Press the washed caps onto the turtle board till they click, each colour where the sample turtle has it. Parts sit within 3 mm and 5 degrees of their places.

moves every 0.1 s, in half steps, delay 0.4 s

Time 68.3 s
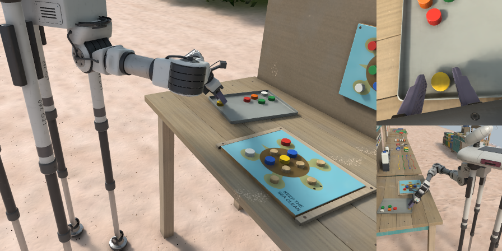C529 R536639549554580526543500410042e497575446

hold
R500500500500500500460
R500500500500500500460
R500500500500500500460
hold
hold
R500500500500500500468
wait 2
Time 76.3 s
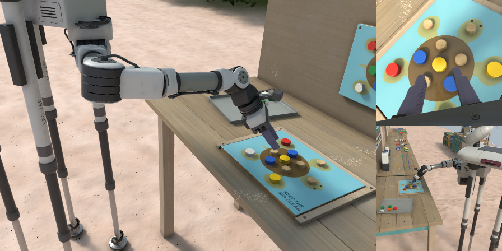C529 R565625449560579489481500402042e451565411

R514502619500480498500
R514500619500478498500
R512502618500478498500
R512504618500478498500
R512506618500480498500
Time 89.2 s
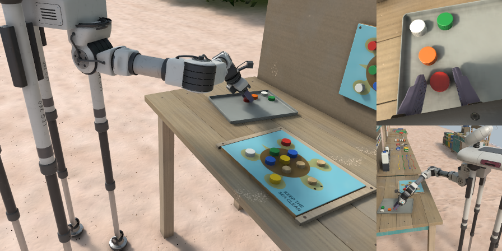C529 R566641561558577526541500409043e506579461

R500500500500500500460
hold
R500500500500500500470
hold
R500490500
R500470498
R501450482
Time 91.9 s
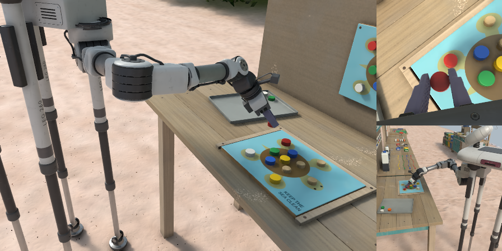C529 R571625469564577497494500400029e464567416

R507520398500510500500e474506489
R506522416500508500500
R503522440
R502516468
R500508488
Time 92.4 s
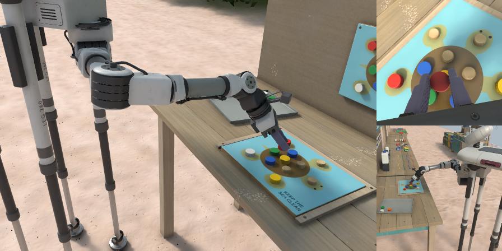C529 R572628441563577488482500402029e455569412

R501502496
hold
hold
R500508502
R500516500
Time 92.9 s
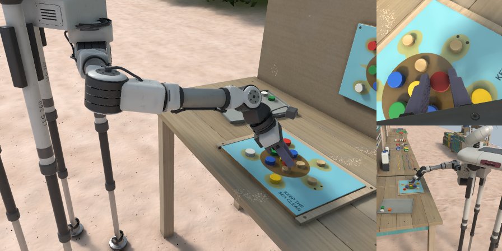C529 R573632432563577487480500402029e453571411

R500518500
R500516500
R500516500
R500516500
R502520500
R502526500
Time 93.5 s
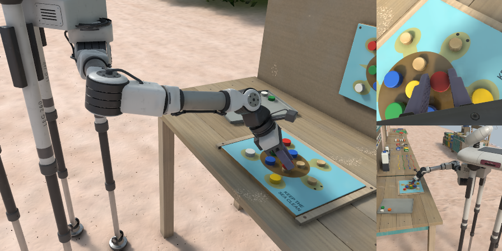C529 R573635432563577487480500402029e453573411

R504524501
R504530499
R504532499
hold
hold
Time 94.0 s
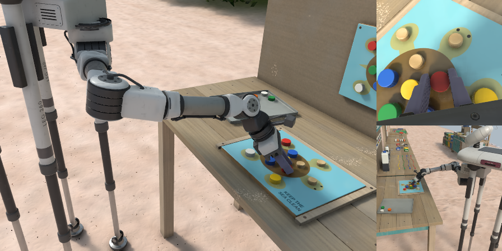C529 R573638432563576487480500402029e453576411

hold
R500512500
R500500502
R498498502
hold
R500498500
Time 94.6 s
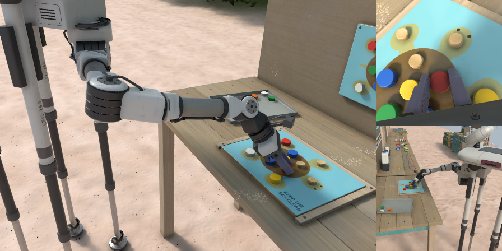C529 R573638432564576487480500402029e453576411

hold
hold
R500492500
R500484500
R500482500
R500484500
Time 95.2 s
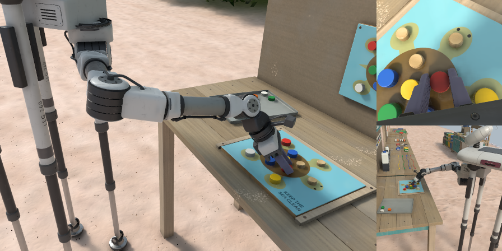C529 R573638432563577487480500402029e453575411

R500490500
hold
hold
hold
R498508500
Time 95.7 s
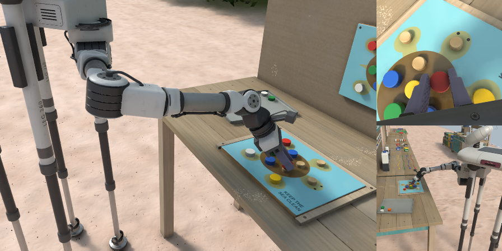C529 R573634432563577487480500402029e453573411

R498514498
R500518498
R502516498
R500514500
R500508500
hold
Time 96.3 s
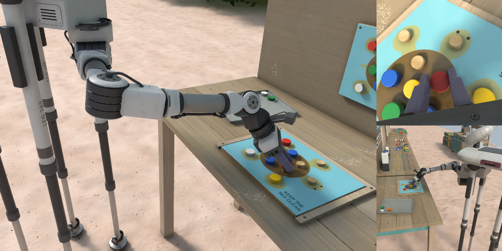C529 R573636432563577487480500402029e453575411

R500502500
hold
hold
R500502500500500500510
R500502500500500500507
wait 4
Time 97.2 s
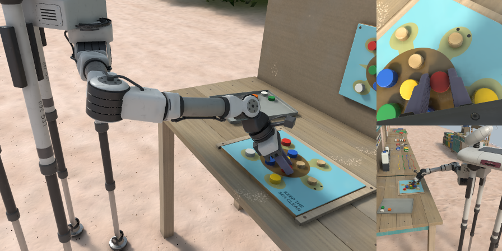C529 R573638432563577487480500402029e453576411

R500494500
R500484500
R500476500
R498476500e496476499
R498484500e496480499
R500492500e498490500
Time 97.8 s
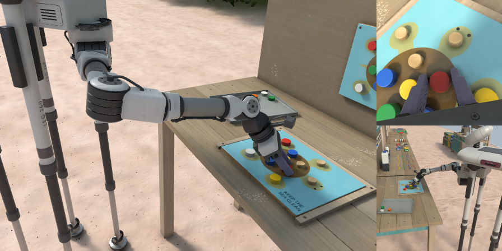C529 R573638432563577487480500402036e453575411

Re500502500
hold
R500500500500500500478
hold
hold
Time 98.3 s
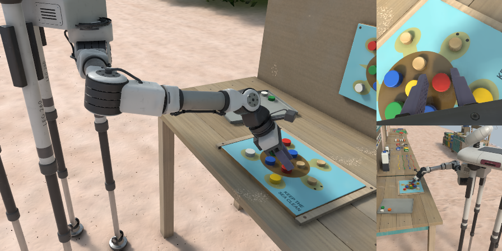C529 R573634432563577487480500402036e453572411

hold
hold
hold
hold
hold
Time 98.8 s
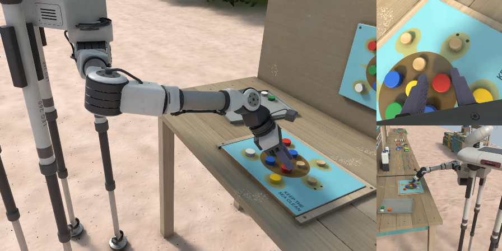C529 R573634432563577487480500402027e453572411

R500504500
R500512500
R500514500
hold
hold
R502512500
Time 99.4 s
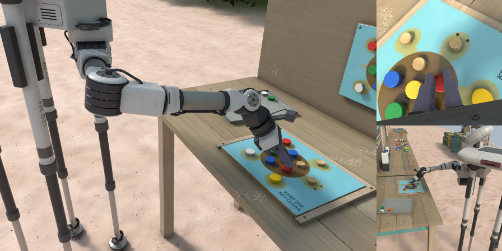C529 R573634432563577487480500402014e453572411

R502520500
R504528499
R504536499
R504536499
R504532499
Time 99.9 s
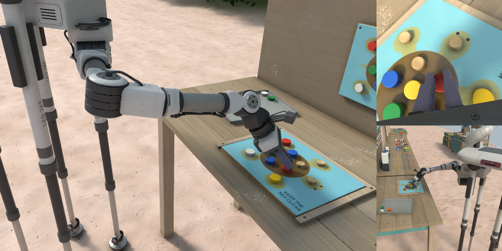C529 R573635432563576487480500402014e453573411

R502518498
R500506500
R500502500
hold
hold
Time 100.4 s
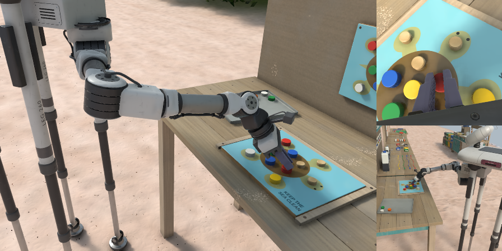C529 R573635432564576487480500402014e452574411

R502482502
R502462509
R505450540500496500500
R509454573500494500528
R514464600500490500500e543472520
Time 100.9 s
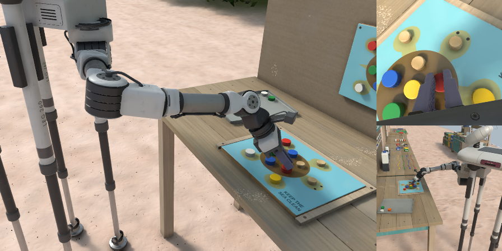C529 R573635432563577487480500402014e453574411

R516476611500488500500
R515486617500486498500
R515490617500486498500
R516494619500484498500
R517496617500482498500
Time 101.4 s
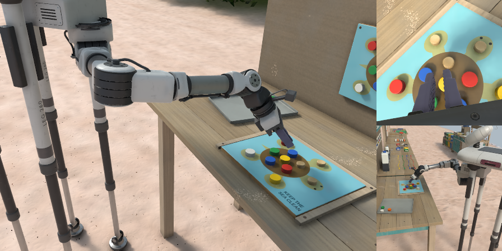C529 R576624451564577491486500401021e460566414

R515500617500482498500e558498539
R515500617500482498500
R515500617500482498500
R515502617500482500500
R515504617500482500500
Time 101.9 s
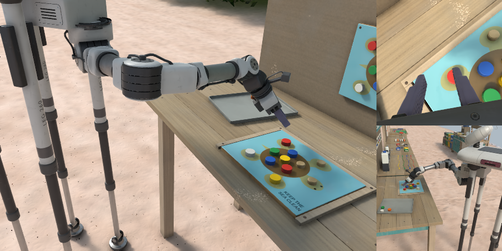C529 R580622481566576500500500400042e474567423

R514506619500480498500
R515506617500480498500e554510561
R515508617500482498500e553506567
R515510617500484498500e550508570
R513512616502484498500e547512574
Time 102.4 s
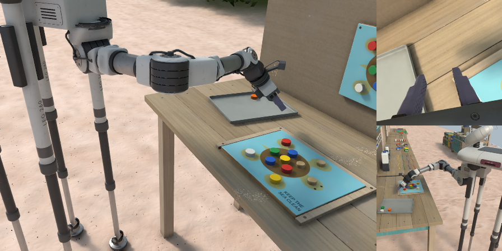C529 R584623509565575510515500401042e487568433

R513512616502486498500
R513516614500486498500
R512522608500488498500
R513526596500490498500
R509528571
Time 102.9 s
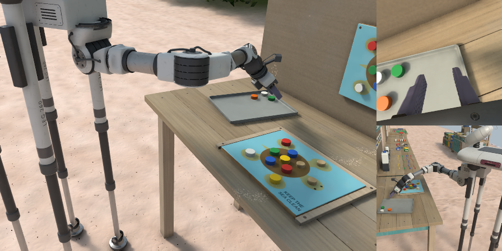C529 R588626539564574520530501405042e500571451

R506526546
R502516521
hold
hold
hold
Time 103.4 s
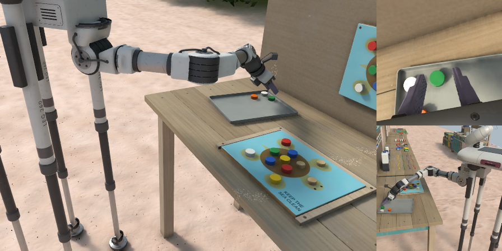C529 R592632563563573525538500407042e509577472

hold
R506508501
R511518504
R513530505
R509534504
R504528503
R500520502
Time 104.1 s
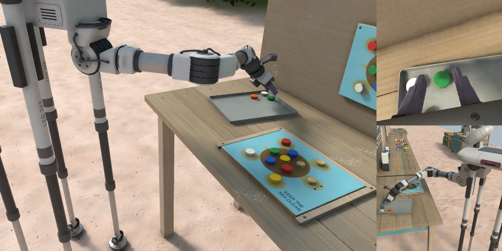C529 R592634564563573526538500407042e510578474

R500512500
hold
hold
hold
R500500500500500500460
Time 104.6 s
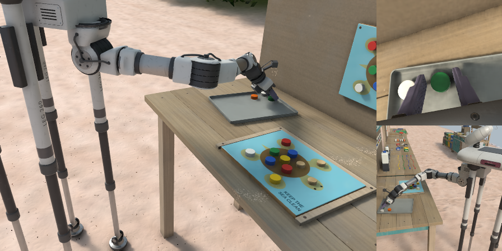C529 R594641565563573526538500407042e510582475

R500500500500500500460
R500500500500500500460
hold
hold
R500500500500500500469
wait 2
R500490500
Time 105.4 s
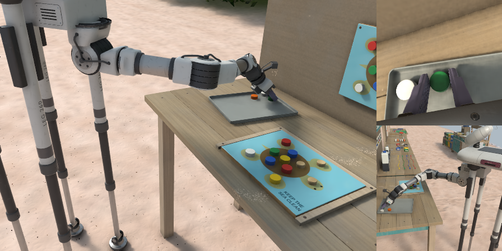C529 R594641565563573526538500407029e510582475

R500470498
R499450482500502500500
R496440457500504502500e491460460
R495444428500506500500
R495458406500508500500
R496474391500512500500
R497480387500514500500e464476422
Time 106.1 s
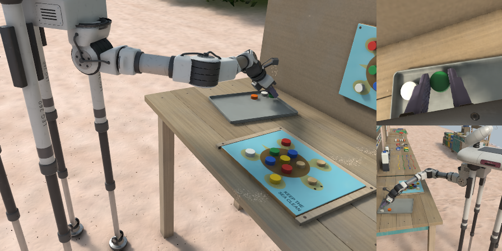C529 R594634563563573525537500407029e509577471

R495486387500514500500
R495490387500514502500
R495494387500516502500
R495496387500516500500
R495498387500516500500
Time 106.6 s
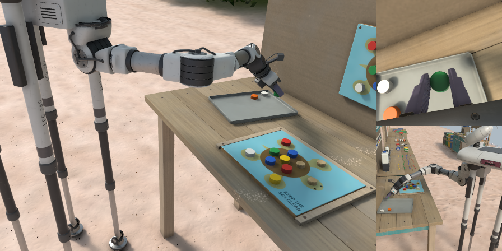C529 R592625537566573519528500404029e501571452

R495500385500516500500
R495502385500518500500e454492451
R493504385500518500500
R493504387500516500500
R495506387500516500500
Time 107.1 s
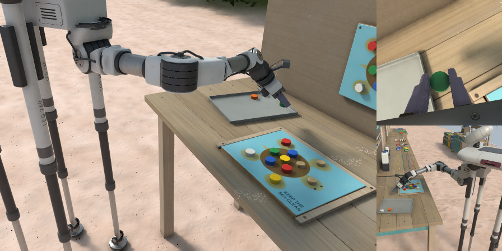C529 R590624508567573510514501401029e489570435

R495508385498516500500
R493510385498516502500
R493510387500514500500e455496469
R495512387500512500500
R494516391500512500500
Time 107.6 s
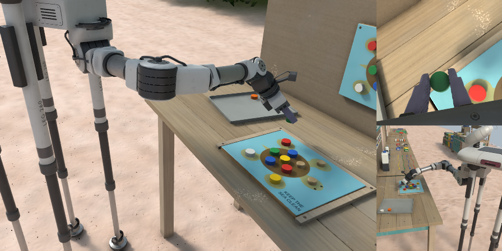C529 R588625478568573500499501400029e476570424

R494520399500510500500
R495522418500506500500
R497522442
R498518467
hold
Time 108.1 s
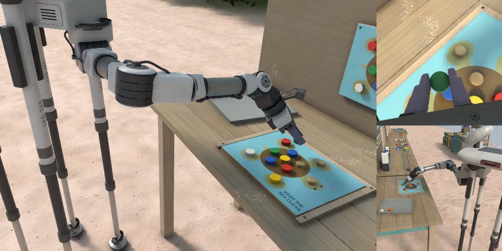C529 R586628452567574492489500401029e467571418

hold
R500500500
hold
R500504500
R500512500
